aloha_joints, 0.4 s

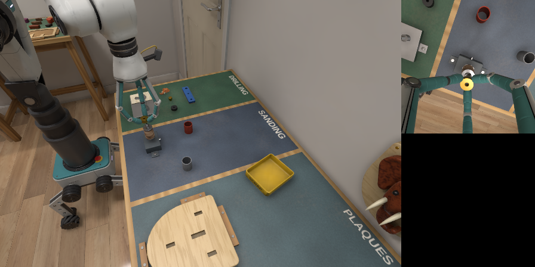R joints 161 -1 135 128 31 37 -150, 415 -412 124, 0 0 -100, -14 -99 0, 18, tips 0 -16 199, 11 7 199, -16 8 199. Torso joints 260. Base. Camera 431 -893 534, 21 65 -73, 94 -33 -2
[2.807, -0.010, 2.358, 2.240, 0.549, 0.646, -2.616, 0.11, 0.000, -0.016, 0.199, 0.011, 0.007, 0.199, -0.016, 0.008, 0.199, 0.260, 0.000, 0.000, 0.000]

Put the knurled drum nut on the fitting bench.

[2.709, -0.011, 2.329, 2.050, 0.580, 0.783, -2.543, 0.02, 0.000, -0.008, 0.197, 0.003, 0.002, 0.196, -0.005, 0.000, 0.195, 0.259, 0.000, 0.000, 0.000]
